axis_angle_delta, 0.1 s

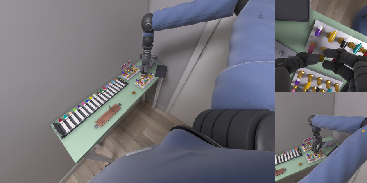R 685 -372 66, 0 -1 -100, -73 68 -1, 6, tips 0 -15 158, 15 14 160, -15 14 160. Base. Camera 126 -39 573, 58 -27 -77, -42 -91 0

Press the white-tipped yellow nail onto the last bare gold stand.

position: -2.1 4.1 0.3; rotation: 0.05 0.04 -1.00 10.0; gripper: 0.5; thumb: 0.0 0.1 0.0; index: 0.0 -0.1 0.0; middle: 0.0 -0.1 0.0
base: 0.0 0.0 0.0
